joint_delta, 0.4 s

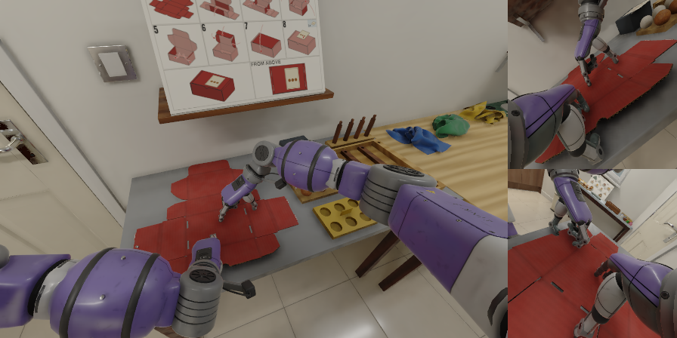R joints 86 29 -75 67 102 -64 -72, 529 -66 14, 1 1 -100, -13 99 1, 69, tips 15 -11 122, 15 102 125, 6 44 74, -10 40 66. L joints 91 26 -114 122 10 -88 111, 396 19 0, 12 0 -99, -99 4 -12, 29, tips 16 -17 107, 16 -78 107, 6 -44 74, -10 -40 66. Torso joints 440. Base. Head -15 42. Camera 162 -22 530, 72 -19 -67, -26 -97 0

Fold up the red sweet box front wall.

R494492487489486504502486t504504501i502490502m500500500r500500500 L501500498505472485502501t500500500i500501500m500500500r500500499 B500500500
